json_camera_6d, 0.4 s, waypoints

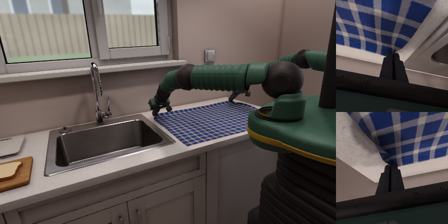R 457 -94 1552, -27 50 82, -90 18 -40, 2. L -82 7 1313, -27 50 83, -90 18 -40, 3. Base. Camera 1339, -5 -95 -30
{"right": {"position": [0.457, -0.094, 1.552], "rotation": [0.351, 0.845, -0.403, -0.897, 0.180, -0.403], "gripper": 0.002}, "left": {"position": [-0.082, 0.007, 1.313], "rotation": [0.344, 0.850, -0.399, -0.900, 0.178, -0.397], "gripper": 0.003}, "base": [0.000, 0.000, 0.000]}

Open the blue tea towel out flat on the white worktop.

{"right": {"position": [0.457, -0.094, 1.552], "rotation": [0.351, 0.845, -0.403, -0.898, 0.181, -0.402], "gripper": 0.019}, "left": {"position": [-0.082, 0.007, 1.313], "rotation": [0.343, 0.850, -0.399, -0.900, 0.176, -0.398], "gripper": 0.020}, "base": [0.000, 0.000, 0.000]}
